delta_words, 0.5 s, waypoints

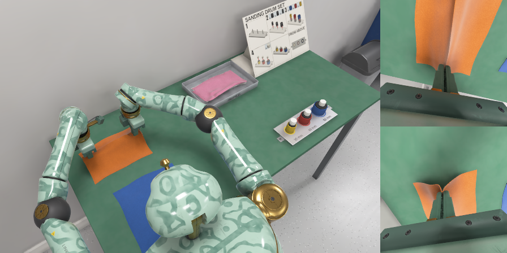R -220 889 729, -5 100 5, 58 7 -81, 2. L -376 889 619, -3 100 6, 58 7 -81, 2. Base. Camera 958, 0 76 65, 100 0 0

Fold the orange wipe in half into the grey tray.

R left 7 up 54 away 12 tipaway 6 tipleft 3 close 2 L left 8 up 55 away 12 tipaway 5 cw 1 tipleft 4 close 1
